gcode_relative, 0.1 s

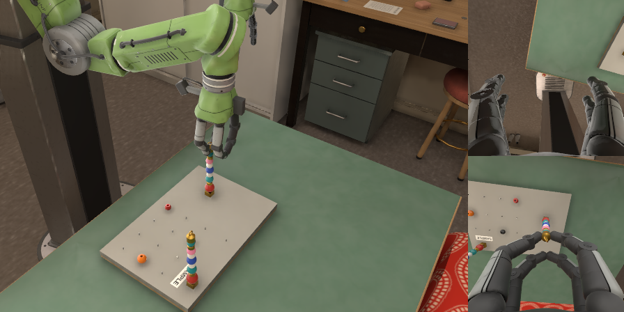R 442 -192 155, 0 0 -100, 10 100 0, 10, tips 18 -12 147, 18 14 146, -18 7 144, -18 -6 144. L 372 111 223, 0 0 -100, 0 -100 0, 126, tips 18 74 147, 18 -74 147, -18 -74 147, -18 74 147. Base. Camera 699 -861 726, -24 73 -63, 94 34 4

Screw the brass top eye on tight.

T1 G91 G1 X-2.2 Y-3.4 Z0.1 A0.1 B-0.1 C-12.9 S0.0
